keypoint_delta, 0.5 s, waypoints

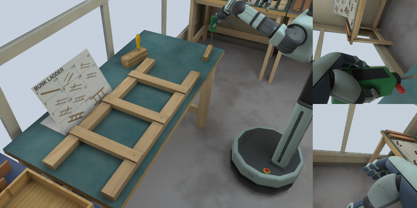R 802 866 2042, -43 89 -18, -39 0 92, 78, tips 12 -6 104, 18 84 105, 3 84 106, -10 85 103. L 402 892 1813, -43 88 19, -30 6 -95, 36, tips 12 -20 105, 21 -68 106, 3 -68 107, -12 -93 101. Base. Camera 1102, 0 67 74, 100 0 0

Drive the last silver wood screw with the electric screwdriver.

R500500500t500499500i500500500r500500500 L497447495506499513496501485t503462483i498518497m500514497r500501500 B500500500
